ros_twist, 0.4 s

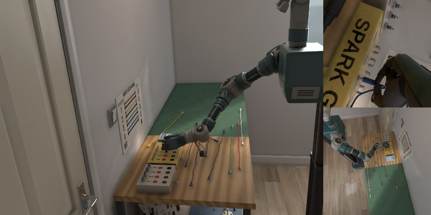R 669 -72 76, 77 -53 -36, 58 82 2, 0, tips 16 38 106, 19 53 108, 7 45 63, -10 42 56, -22 42 51. Base. Camera 318 1413 851, 21 -91 -34, -98 -20 -8

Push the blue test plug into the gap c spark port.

twist: {linear: {x: -0.001, y: -0.003, z: -0.007}, angular: {x: 0.00, y: 0.00, z: 0.00}}
gripper: {position: 0.000}
thumb: {thumb_x: 0.001, thumb_y: 0.005, thumb_z: -0.003}
index: {index_x: 0.002, index_y: -0.003, index_z: -0.003}
middle: {middle_x: 0.000, middle_y: 0.000, middle_z: 0.000}
ring: {ring_x: 0.000, ring_y: 0.000, ring_z: 0.000}
little: {little_x: 0.000, little_y: 0.000, little_z: 0.000}
cmd_vel: {linear: {x: 0.000, y: 0.000}, angular: {z: 0.000}}
